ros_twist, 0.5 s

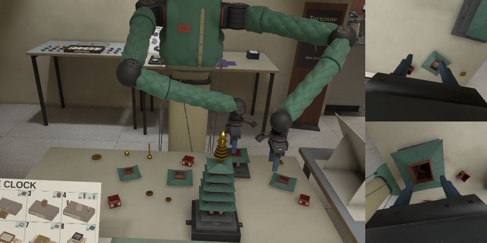R 542 221 140, 1 0 -100, 100 -3 1, 69. L 700 376 153, 0 0 -100, -100 4 0, 67. Base. Camera 1816 -11 889, -90 -1 -44, -3 100 3

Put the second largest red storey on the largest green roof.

right_twist: {linear: {x: 0.127, y: -0.239, z: 0.000}, angular: {x: 0.00, y: 0.00, z: 0.21}}
right_gripper: {position: 0.064}
left_twist: {linear: {x: -0.109, y: -0.203, z: 0.019}, angular: {x: 0.00, y: 0.00, z: -0.13}}
left_gripper: {position: 0.070}
cmd_vel: {linear: {x: 0.000, y: 0.000}, angular: {z: 0.000}}
